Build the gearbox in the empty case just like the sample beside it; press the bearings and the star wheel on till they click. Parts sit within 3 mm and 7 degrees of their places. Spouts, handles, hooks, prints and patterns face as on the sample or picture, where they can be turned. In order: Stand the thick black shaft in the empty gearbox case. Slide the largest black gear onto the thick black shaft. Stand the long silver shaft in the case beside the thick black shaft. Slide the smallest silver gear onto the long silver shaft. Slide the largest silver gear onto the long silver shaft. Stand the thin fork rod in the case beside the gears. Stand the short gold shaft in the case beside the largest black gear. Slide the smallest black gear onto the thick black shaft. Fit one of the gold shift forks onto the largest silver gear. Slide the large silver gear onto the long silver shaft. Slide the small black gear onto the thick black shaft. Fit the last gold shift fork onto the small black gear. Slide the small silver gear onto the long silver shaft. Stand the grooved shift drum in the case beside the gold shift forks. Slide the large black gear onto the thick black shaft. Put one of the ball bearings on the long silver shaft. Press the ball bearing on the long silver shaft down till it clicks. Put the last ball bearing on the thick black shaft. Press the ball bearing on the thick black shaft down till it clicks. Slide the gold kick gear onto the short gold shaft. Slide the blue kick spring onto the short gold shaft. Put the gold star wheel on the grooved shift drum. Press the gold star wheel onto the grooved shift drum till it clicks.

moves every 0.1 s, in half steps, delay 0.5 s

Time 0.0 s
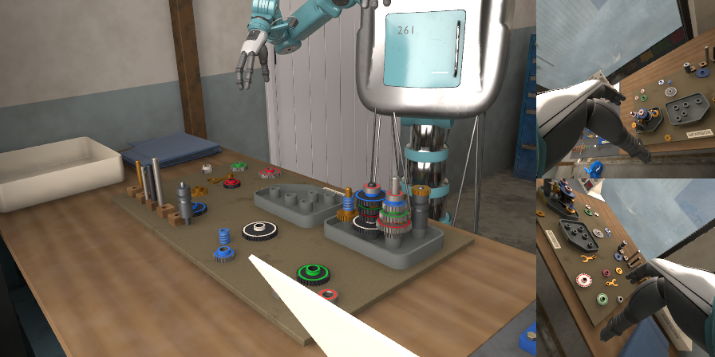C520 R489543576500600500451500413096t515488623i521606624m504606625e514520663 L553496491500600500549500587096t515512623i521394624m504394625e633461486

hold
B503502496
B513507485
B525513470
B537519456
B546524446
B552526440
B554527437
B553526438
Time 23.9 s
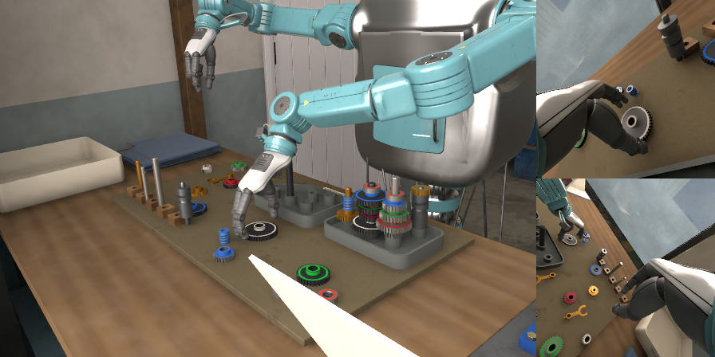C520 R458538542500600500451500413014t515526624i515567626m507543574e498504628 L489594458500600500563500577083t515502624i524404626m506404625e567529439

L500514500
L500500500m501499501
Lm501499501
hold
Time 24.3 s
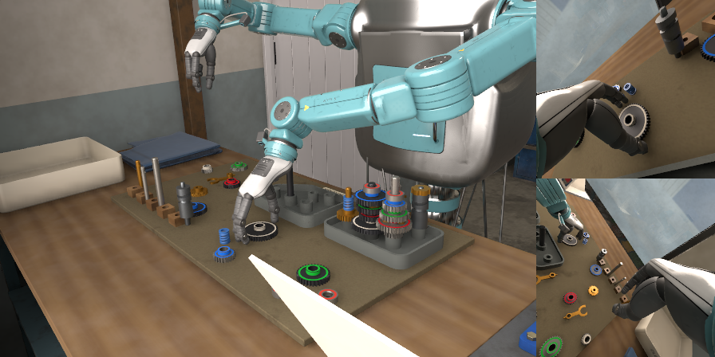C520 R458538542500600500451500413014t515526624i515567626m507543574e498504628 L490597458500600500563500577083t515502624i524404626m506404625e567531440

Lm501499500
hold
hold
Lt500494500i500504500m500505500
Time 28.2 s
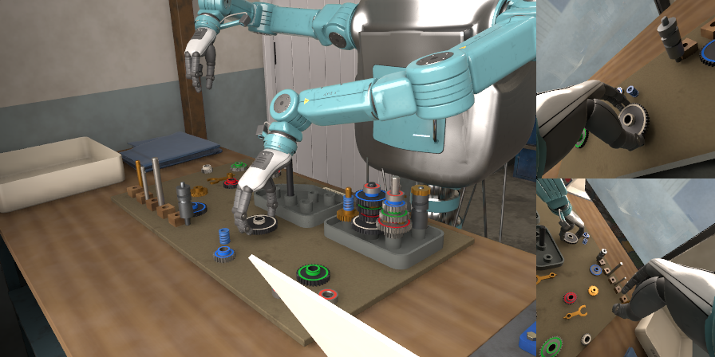C520 R458538542500600500451500413014t515526624i515567626m507543574e498504628 L490591458500600501564499577061t516492624i524415626m506416625e567528439

L545442574501528498500e498470499
L543468570501526498500e497482505
L537494558500522500500
L523514536500514500500
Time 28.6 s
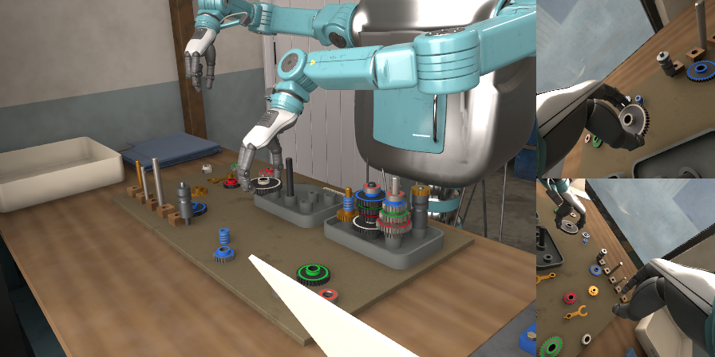C520 R458538542500600500451500413014t515526624i515567626m507543574e498504628 L494572465500600500571500570061t516492624i524415626m506416625e568518435

L510522517
L500516503
L500508500
L500502500
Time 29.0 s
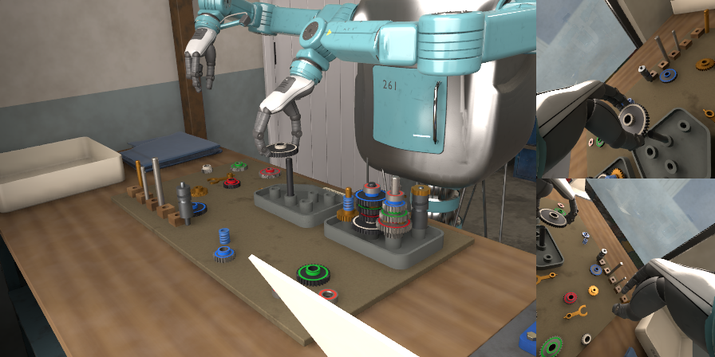C520 R458538542500600500451500413014t515526624i515567626m507543574e498504628 L503561480500600501583499556061t516492624i524415626m506416625e568513434

hold
hold
hold
hold
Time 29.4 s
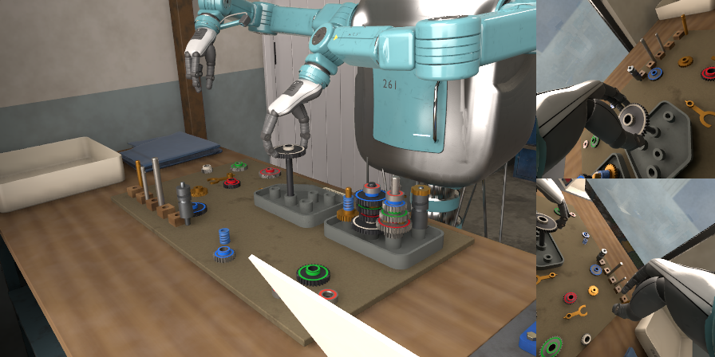C520 R458539542500600500451500413014t515526624i515567626m507543574e498504628 L506565485500600501586499550061t516492624i524415626m506416625e567515435

L500500500
L500504500
L500508500
L500510500
L500510500
L500510500
hold
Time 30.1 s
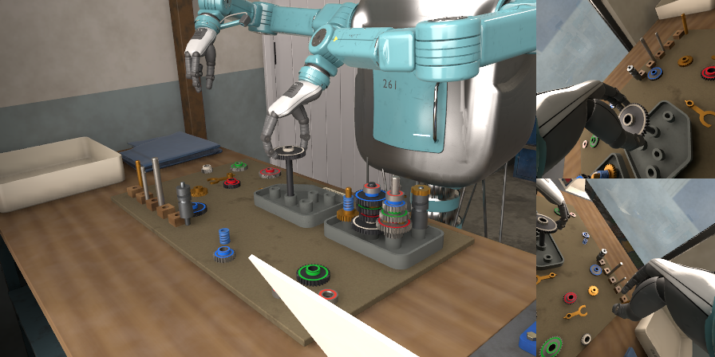C520 R458538542500600500451500413014t515526624i515567626m507543574e498504628 L506565485500600501586499550061t516492624i524415626m506416625e567515435

hold
hold
L500516500
L500538500
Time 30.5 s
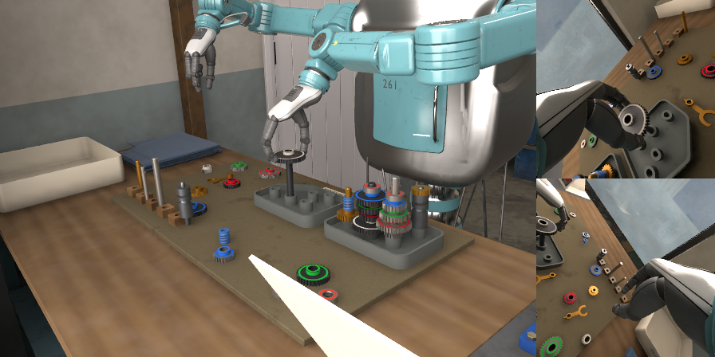C520 R458538542500600500451500413014t515526624i515567626m507543574e498504628 L506568485500600501586499550061t516492624i524415626m506416625e567517435

L500560500
L502570501e501534506
L502568501e501530506
L500554500
